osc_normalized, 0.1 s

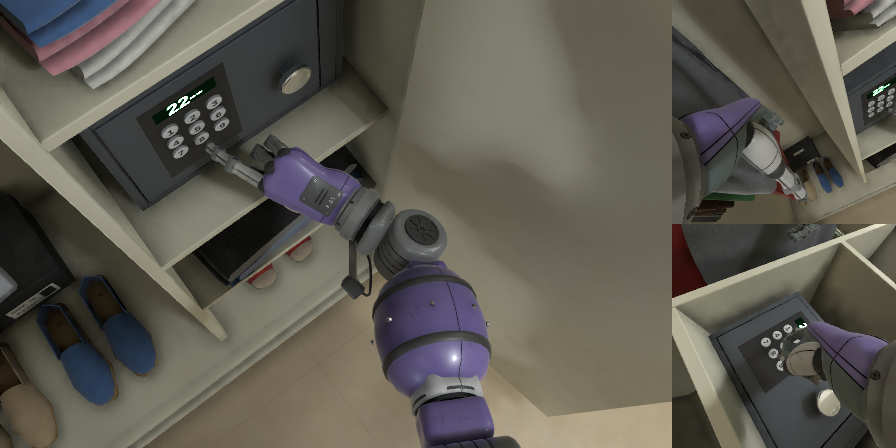R 571 -304 804, 87 2 -50, 42 50 75, 0, tips 33 78 95, 29 110 121, 5 40 64, -10 37 59. L 534 -9 1062, 0 0 -100, -100 0 0, 96, tips 15 12 123, 21 -106 124, 4 -106 125, -13 -107 122. Camera 246 -176 1620, 23 -18 -96, -61 -80 0

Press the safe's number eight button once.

[0.024, -0.003, -0.049, 0.000, 0.000, 0.000, 1.00, 0.000, 0.000, 0.000, 0.000, 0.000, 0.000, 0.000, 0.000, 0.000, 0.000, 0.000, 0.000, 0.000, 0.000, 0.000, 0.000, 0.000, 0.000, -1.00, 0.000, 0.000, 0.000, 0.000, 0.000, 0.000, 0.000, 0.000, 0.000, 0.000, 0.000, 0.000]
